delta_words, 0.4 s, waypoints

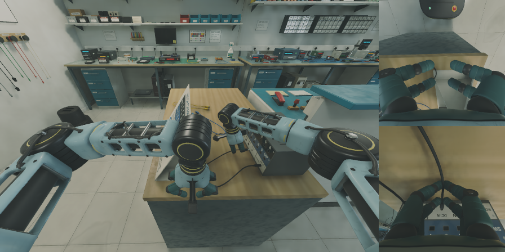R 233 475 436, 35 94 1, -3 0 100, 0, tips 19 -3 132, 19 8 132, -19 9 130, -19 -8 130. L 7 381 191, 0 100 6, -100 0 2, 23, tips 19 20 109, 19 -19 109, -19 -19 109, -19 19 109. Base. Camera 1351, 0 60 80, 100 0 0

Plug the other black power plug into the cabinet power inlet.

R right 6 down 4 tipaway 0t500519489i500473483m500478487r500522487 L right 0t500500500i500500500m500500500r500500500 B500500500
